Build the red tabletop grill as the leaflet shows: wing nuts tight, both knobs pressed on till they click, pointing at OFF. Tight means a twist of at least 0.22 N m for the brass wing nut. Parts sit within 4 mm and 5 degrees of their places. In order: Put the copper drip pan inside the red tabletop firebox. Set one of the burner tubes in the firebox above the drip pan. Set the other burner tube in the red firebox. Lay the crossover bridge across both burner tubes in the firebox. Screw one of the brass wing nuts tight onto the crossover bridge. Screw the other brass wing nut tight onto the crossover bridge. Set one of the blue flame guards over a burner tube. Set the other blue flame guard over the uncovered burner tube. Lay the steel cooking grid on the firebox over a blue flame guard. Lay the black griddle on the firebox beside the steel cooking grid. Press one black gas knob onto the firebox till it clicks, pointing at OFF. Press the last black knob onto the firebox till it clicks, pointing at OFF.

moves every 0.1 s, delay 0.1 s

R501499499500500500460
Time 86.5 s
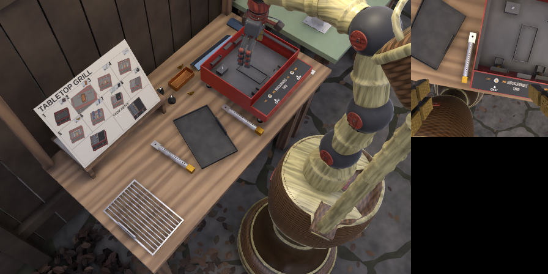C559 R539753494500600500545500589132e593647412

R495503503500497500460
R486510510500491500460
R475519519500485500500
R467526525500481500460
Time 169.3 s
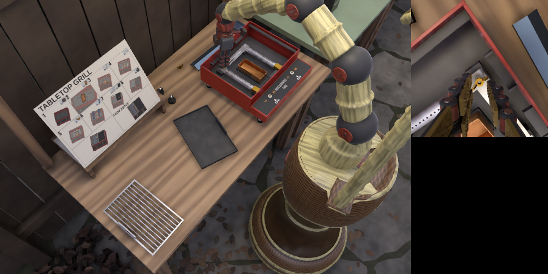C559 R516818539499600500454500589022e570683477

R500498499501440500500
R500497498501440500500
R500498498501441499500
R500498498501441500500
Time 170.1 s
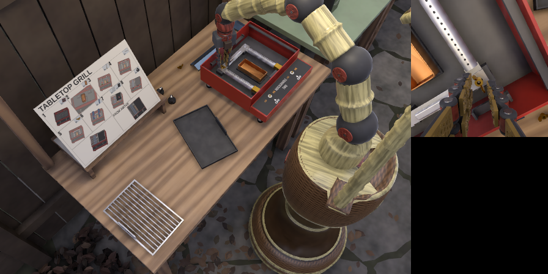C559 R516818539499600500411500455022e570684477

R500508499
R500507498
hold
hold
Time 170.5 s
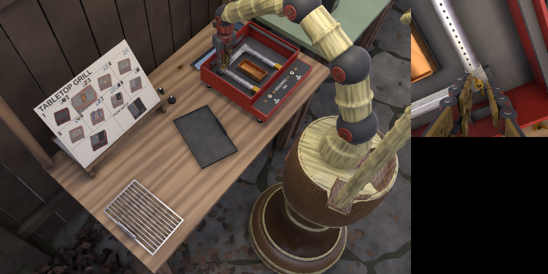C559 R515821539499600500412500453022e569685478

R501498498500500500478
hold
hold
hold
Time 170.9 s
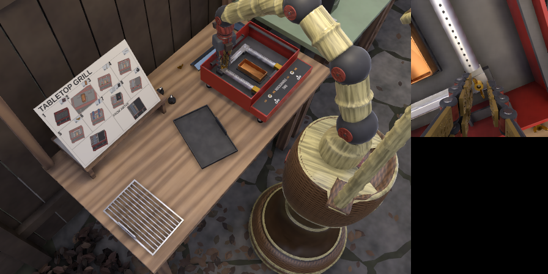C559 R515821539500600500412500453022e569685478

hold
hold
hold
hold
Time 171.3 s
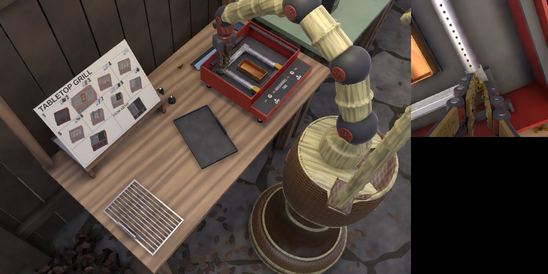C559 R516822539500600500412500453006e569685478

hold
hold
hold
hold
R500497499500523500500
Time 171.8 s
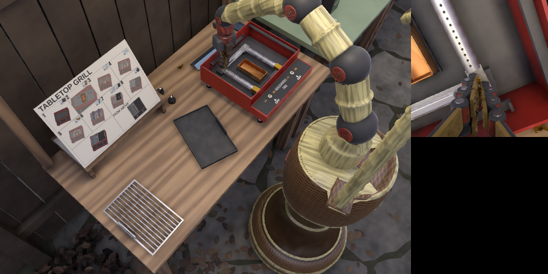C559 R516822539500600500411500453003e569685478

R500497499500546501500
R500497500500558501500
R500497500500559500500
R500497500500559500500
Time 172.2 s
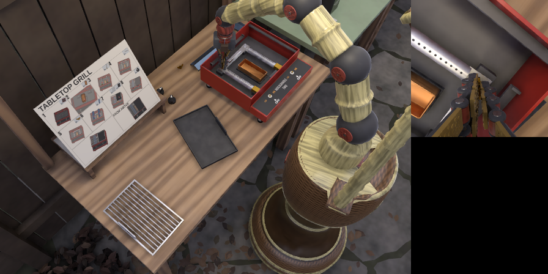C559 R516822539500600500403500523003e569685478

R500497500500559500500
R501497500500560501500
R501498500500560501500
R502497500500559501500
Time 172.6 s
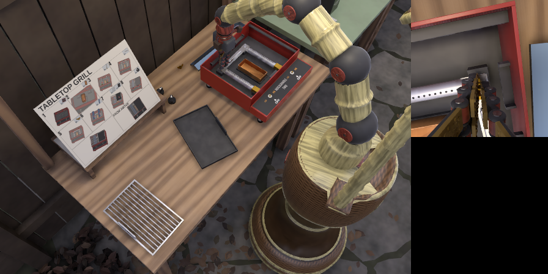C559 R515822539500600501452499588003e569685478

R502497500499559501500
R502497499499559501500
R502497499500560501500
R503498499500560501500
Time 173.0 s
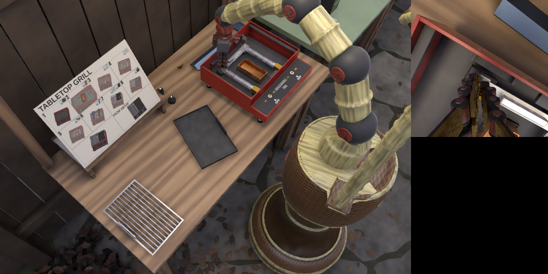C559 R515822540500600500532500595003e569685478

R503498498500559501500
R503498498500559501500
R502497498500559500500
R502498497499560500500
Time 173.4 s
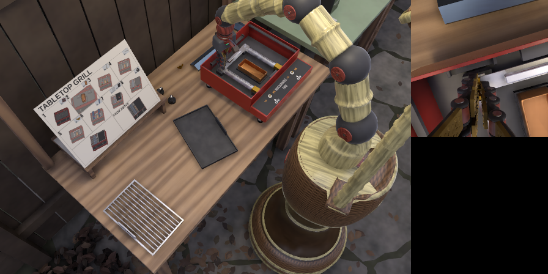C559 R516822540499600501587500549003e570685478

R502498497499560500500
R502498497499559500500
R502498497499559500500
R501498497499559501500
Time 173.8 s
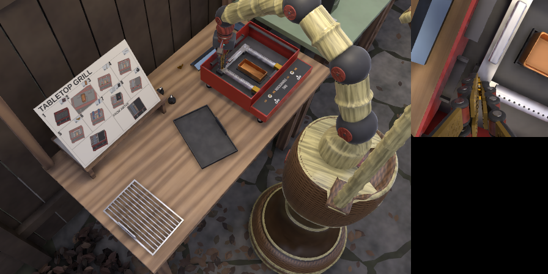C559 R516822540500600501591501459003e570685478

R501498497499559501500
R500498497499559501500
R500498497499560500500
R500498497499560501500
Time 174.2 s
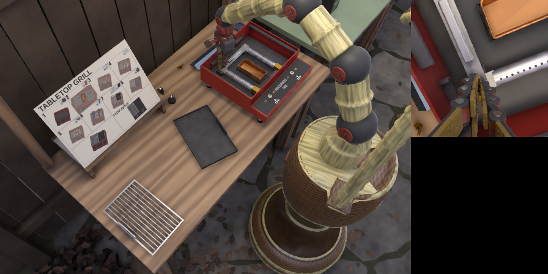C559 R516822540500600501541501409003e570685478

R500498497499559501500
R499498498500559501500
R499498498500556501500
R499498498500537501500
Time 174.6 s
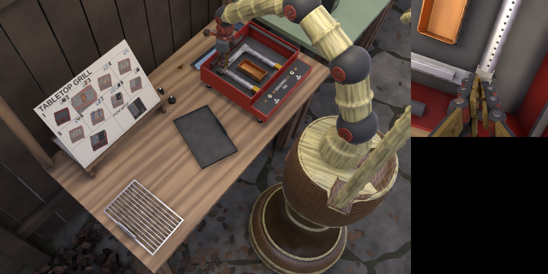C559 R516822539500600500452500412003e569685478

hold
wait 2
R499497498500500501516
hold
hold
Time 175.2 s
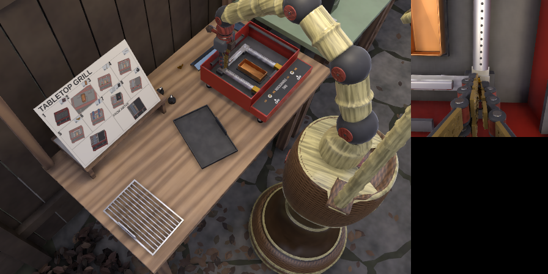C559 R516822539500600500440500420003e569685478

hold
R500498499
hold
hold
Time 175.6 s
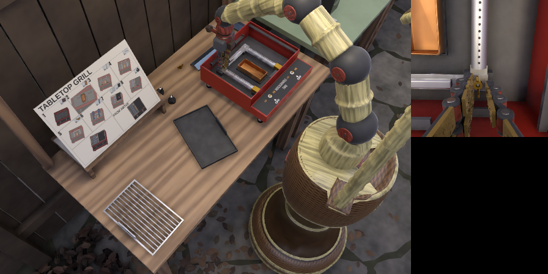C559 R515822539499600500440500420022e569685478

hold
R501495498
R500488498
R500486498501487500500
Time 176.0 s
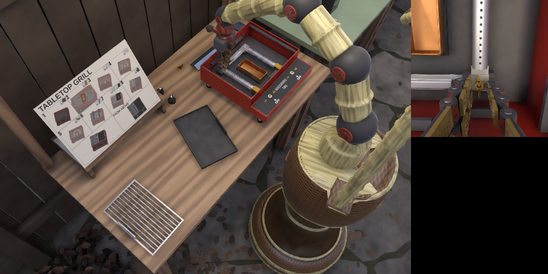C559 R516821539499600500440499420022e570685478

R501490498501465499500
R502497498500448499500
R501499499500442499500
R501499499500441500500
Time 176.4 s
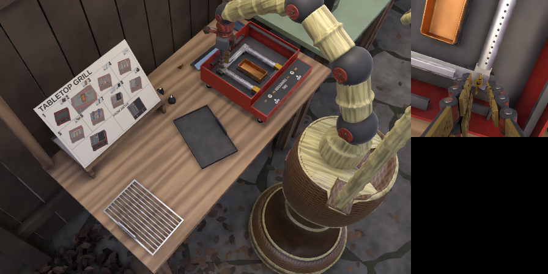C559 R516818539500600500488500401022e570683477

R501498499500441500500
R501498499501441500500
R501498499501441500500
R501498498501441500500
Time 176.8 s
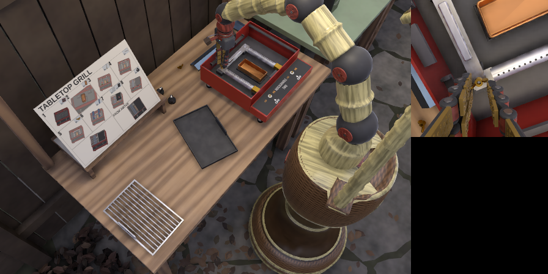C559 R516818539499600501565501424022e571683477

R501498499500441499500
R501498499500441499500
R501499499500441499500
R501498499501441500500
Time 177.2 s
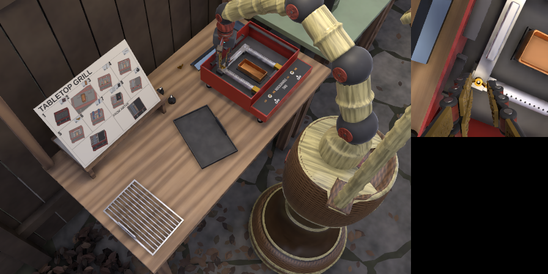C559 R516818539500600500599500486022e570683477

R500498499501440500500
R500498499500440500500
R500498499500441499500
R500498500501441500500
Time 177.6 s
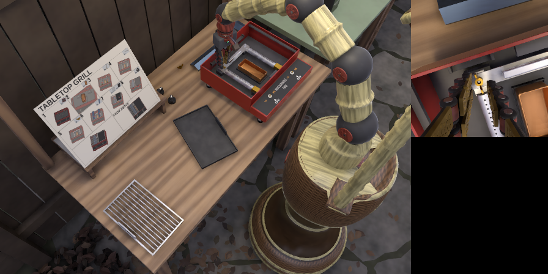C559 R516818539499600500576500565022e570683477

R500498499501441500500
R501498499500441500500
R500498499500441499500
R500498499501441500500
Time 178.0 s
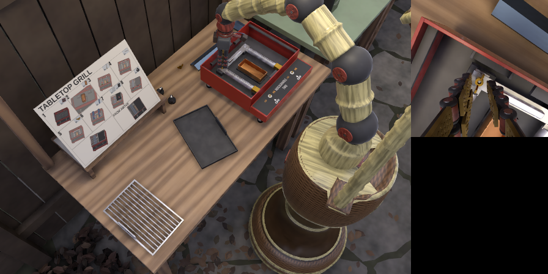C559 R516818539499600500504500600022e571683477

R500499498501441500500
R500498498501441500500
R500498499501441500500
R500498499501441500500
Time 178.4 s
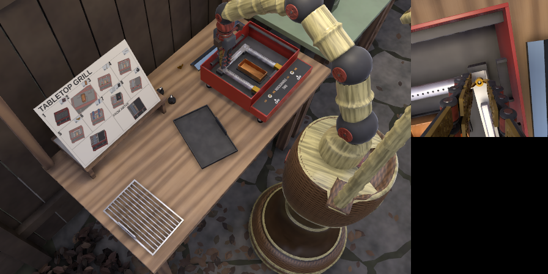C559 R516818540499600500422499562022e570684477

R501498498500441499500
R500498498500441499500
R500498498500441500500
R500499498501453500500
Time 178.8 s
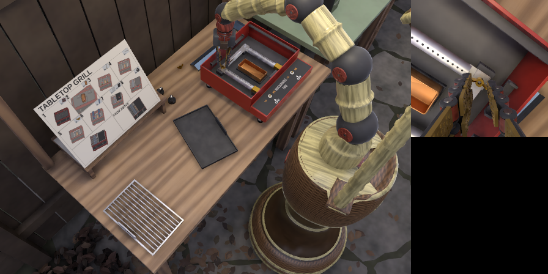C559 R515818539500600500401500484022e570684477

R501501498501475500500
R501504499
R501508499
R500508499
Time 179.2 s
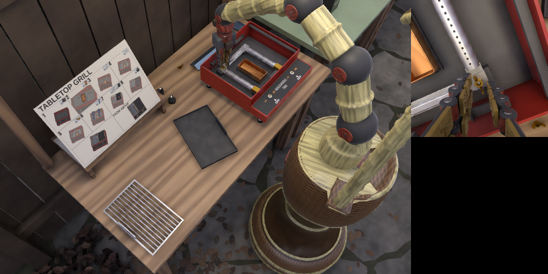C559 R516820539500600501411500454022e570685477

hold
hold
R501497498500500500478
hold
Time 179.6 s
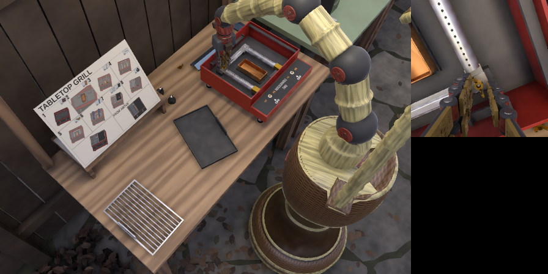C559 R515822539500600501411500454022e569685478

hold
hold
hold
hold
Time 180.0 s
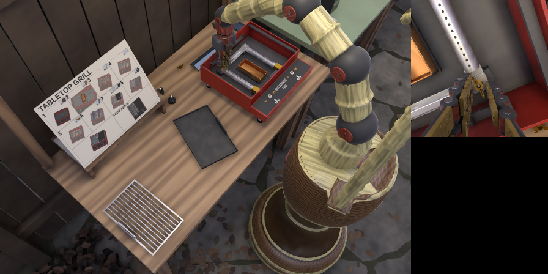C559 R515822539500600500411500454019e569685478

hold
hold
hold
hold
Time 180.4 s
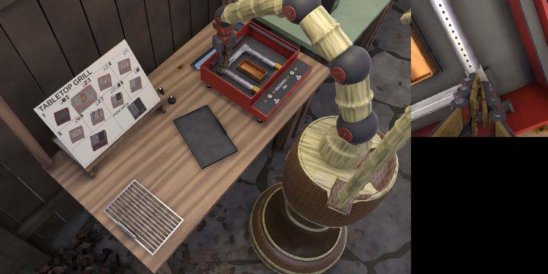C559 R516822539500600500411500454003e569686478

hold
hold
R499497499500523501500
R499497500500546501500
R500497500500558501500
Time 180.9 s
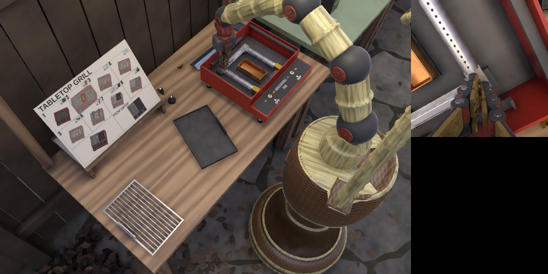C559 R516822539500600500404500472003e569686478

R500497500500559501500
R500497500500560501500
R500497500500560500500
R501497500500560500500
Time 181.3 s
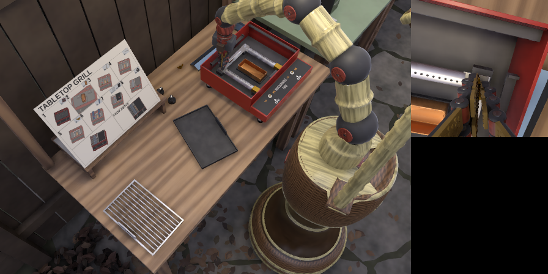C559 R515822539500600501420499561003e569686478

R501497500500559501500
R502497500500559501500
R502497500499559501500
R502497499499559501500
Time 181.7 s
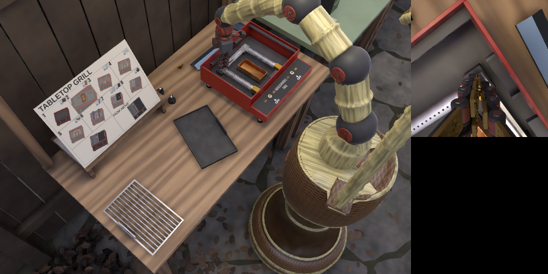C559 R515822539500600500491500600003e569686478

R503497499500559501500
R503497499500560501500
R503497498500560501500
R503497498500559500500
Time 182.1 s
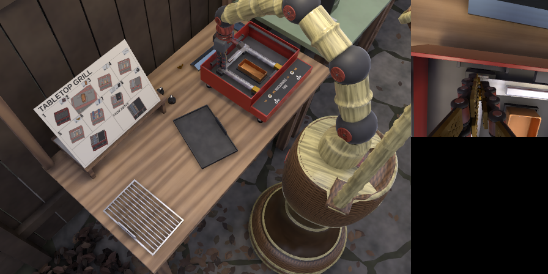C559 R515822540499600500560500580003e570685478

R502497498500559500500
R502497497499559501500
R502497497499559501500
R502497497499559500500
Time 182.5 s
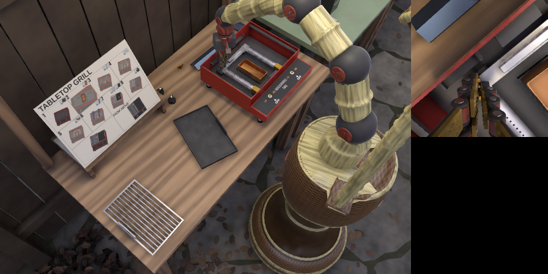C559 R516822540499600501600501510003e570685478

R501497497499559500500
R501497497499559500500
R501497497499559500500
R500497497499560501500
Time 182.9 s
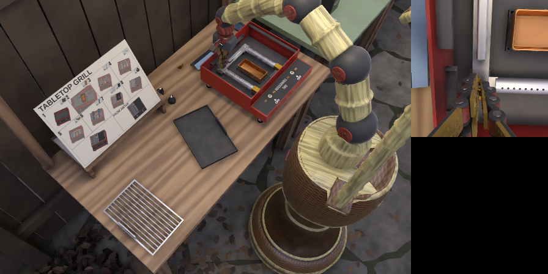C559 R516822540500600501574501433003e570685478

R500497497499560501500
R500497497499559501500
R499497497499559501500
R499497498500559501500
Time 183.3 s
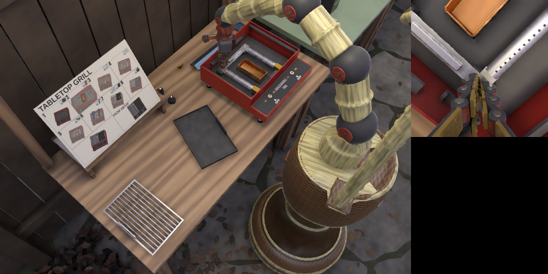C559 R516822540500600500501500400003e569685478

R499497498500555501500
R499497498500536501500
R499497498500515501500
hold
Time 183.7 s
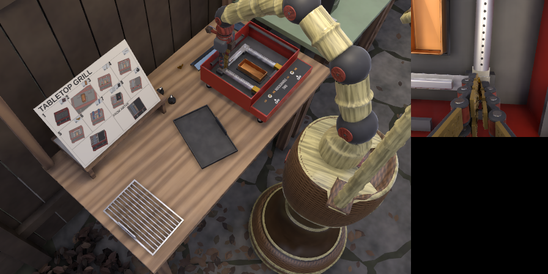C559 R516822539500600500441500419003e569686478

hold
R499497498500500501516
hold
hold
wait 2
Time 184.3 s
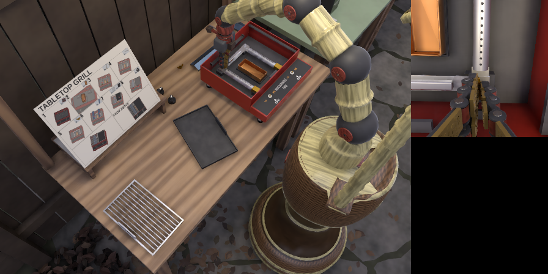C559 R515822539500600500441500420009e569685478

R501499499
hold
hold
R501497499
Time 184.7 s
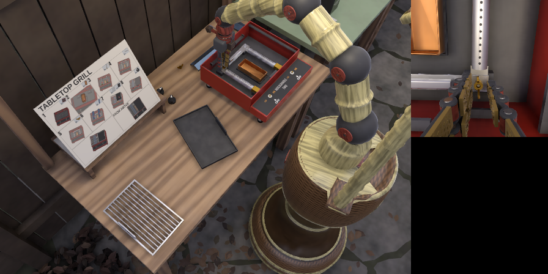C559 R515822539499600500441500419022e569686478

R501491499
R500486498501496500500
R500487498501478500500
R501494498500459499500
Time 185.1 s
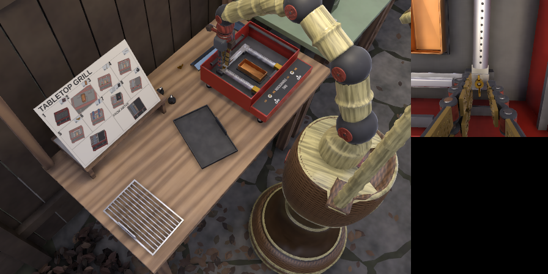C559 R515819539499600501445500417022e570683477

R501499499500448499500
R501499499500446500500
R501498498500446500500
R502498498501446500500
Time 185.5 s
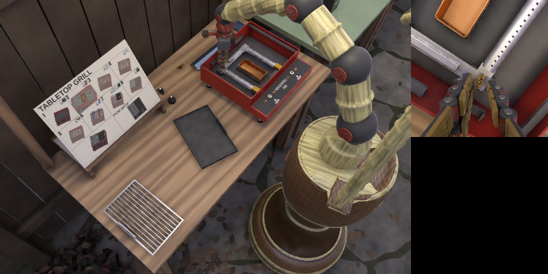C559 R515819539500600500503500400022e570684477

R501498499501445500500
R501498499500445500500
R501498499500445499500
R501499499501446499500
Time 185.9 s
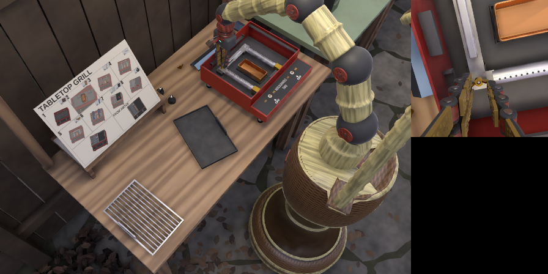C559 R516818539499600500572501431022e571683477

R500498499501446500500
R501498499500446500500
R501498499500445500500
R501499499500449500500
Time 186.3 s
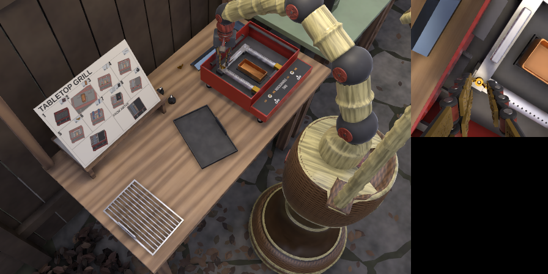C559 R516818539499600500600501500022e571683477

R500500499501467500500
R500502499501486500500
R500506499
R501508499
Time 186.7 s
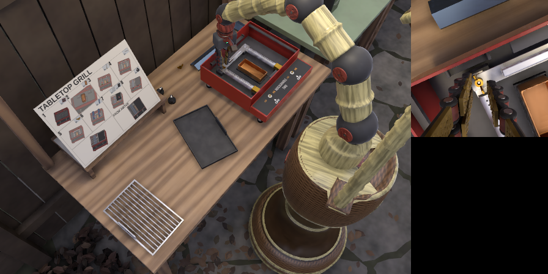C559 R516820539499600501588500547022e570684477

R501506499
hold
hold
R501497498500500500478
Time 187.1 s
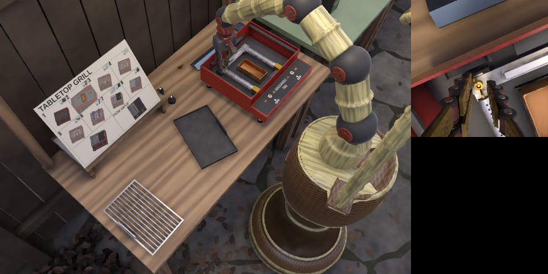C559 R516822540499600500588500547022e570685478

hold
hold
R500498499
hold
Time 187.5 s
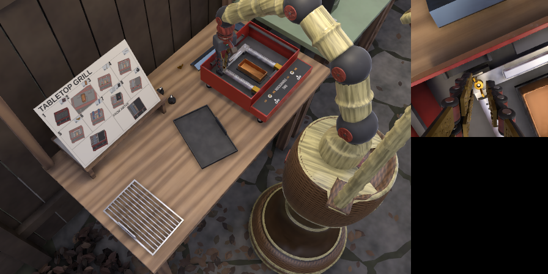C559 R516822539499600500588501547017e570685478

hold
hold
hold
hold
